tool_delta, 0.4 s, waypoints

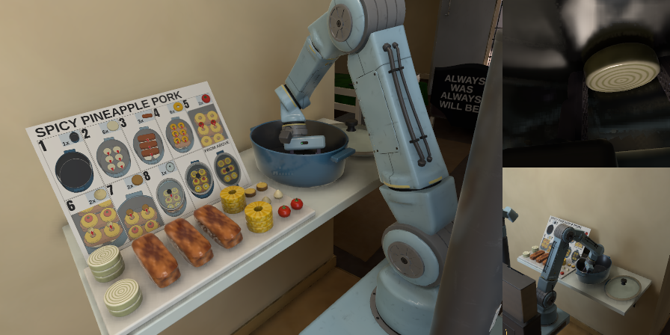R 74 403 743, -5 90 -43, 99 0 -12, 52. Camera 432, -5 46 89, 99 11 0

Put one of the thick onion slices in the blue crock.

R502500504500500500497
